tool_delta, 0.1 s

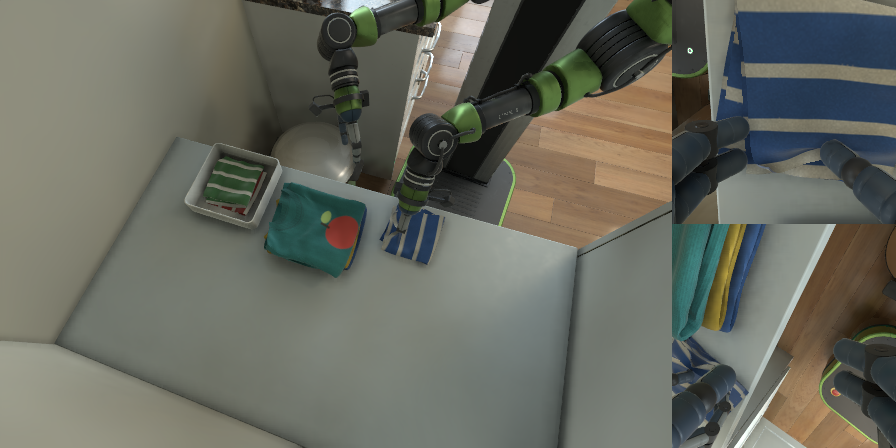R 5 721 486, 8 93 -37, -19 37 91, 63, tips 0 -40 146, 12 40 147, -12 40 147. L 131 796 340, 0 100 0, -35 0 -94, 46, tips 0 32 145, 12 -31 146, -12 -31 146. Base. Camera 831, -5 93 37, 100 5 0

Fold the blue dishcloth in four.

R500500500500500500501t500500500i500500500m500500500 L495494500498501500501t500500500i500500500m500500500 B500500500
